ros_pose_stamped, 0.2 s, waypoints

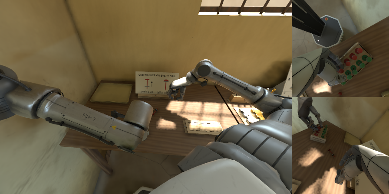R 419 -468 917, -8 8 -99, 72 70 0, 5, tips 17 36 122, 19 66 124, 7 47 80, -11 44 71. L 399 -187 906, 69 -40 -60, 51 -31 80, 19, tips 16 -32 134, 25 -67 135, 7 -68 135, -11 -45 69. Base. Head -34 43. Camera 122 -51 1386, 60 -41 -68, -57 -82 0
right_pose: {position: {x: 0.4189, y: -0.4680, z: 0.9174}, orientation: {x: -0.388, y: -0.920, z: -0.022, w: 0.051}}
right_gripper: {position: 0.0049}
right_thumb: {thumb_x: 0.0172, thumb_y: 0.0355, thumb_z: 0.1224}
right_index: {index_x: 0.0186, index_y: 0.0662, index_z: 0.1240}
right_middle: {middle_x: 0.0072, middle_y: 0.0469, middle_z: 0.0798}
right_ring: {ring_x: -0.0107, ring_y: 0.0435, ring_z: 0.0714}
left_pose: {position: {x: 0.3991, y: -0.1867, z: 0.9062}, orientation: {x: 0.777, y: 0.443, z: 0.224, w: 0.388}}
left_gripper: {position: 0.0190}
left_thumb: {thumb_x: 0.0155, thumb_y: -0.0322, thumb_z: 0.1343}
left_index: {index_x: 0.0253, index_y: -0.0670, index_z: 0.1349}
left_middle: {middle_x: 0.0070, middle_y: -0.0678, middle_z: 0.1350}
left_ring: {ring_x: -0.0111, ring_y: -0.0451, ring_z: 0.0689}
base: {forward: 0.0000, left: 0.0000, turn_left: 0.000}
head: {pan: -0.601, tilt: 0.750}

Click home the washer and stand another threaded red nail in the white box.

right_pose: {position: {x: 0.4189, y: -0.4679, z: 0.9175}, orientation: {x: -0.388, y: -0.920, z: -0.022, w: 0.051}}
right_gripper: {position: 0.0050}
right_thumb: {thumb_x: 0.0171, thumb_y: 0.0354, thumb_z: 0.1224}
right_middle: {middle_x: 0.0072, middle_y: 0.0471, middle_z: 0.0795}
right_ring: {ring_x: -0.0107, ring_y: 0.0435, ring_z: 0.0715}
left_pose: {position: {x: 0.3881, y: -0.1807, z: 0.9092}, orientation: {x: 0.777, y: 0.444, z: 0.223, w: 0.387}}
left_gripper: {position: 0.0179}
left_thumb: {thumb_x: 0.0155, thumb_y: -0.0330, thumb_z: 0.1343}
left_index: {index_x: 0.0253, index_y: -0.0667, index_z: 0.1350}
left_middle: {middle_x: 0.0066, middle_y: -0.0685, middle_z: 0.1350}
left_ring: {ring_x: -0.0111, ring_y: -0.0435, ring_z: 0.0709}
